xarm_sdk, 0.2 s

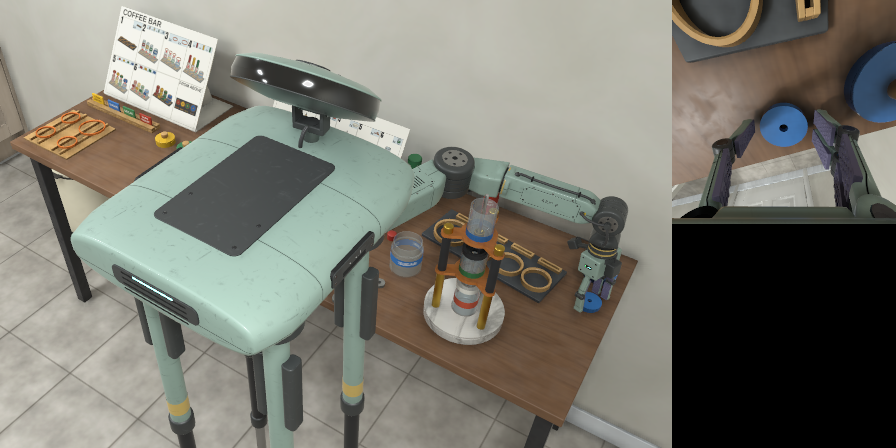R 641 -482 25, -4 -9 -99, 94 -34 0, 73. Base. Camera -654 -571 1253, 63 40 -66, 55 -84 2
arm.set_servo_cartesian([641.3, -482.4, 25.1, -179.8, 5.9, 69.8])
arm.set_gripper_position(519)
base.move(0.0, 0.0, 0.0)

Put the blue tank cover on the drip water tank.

arm.set_servo_cartesian([641.2, -482.2, 23.2, -179.9, 5.9, 69.8])
arm.set_gripper_position(350)
base.move(-0.1, 0.1, 0.0)
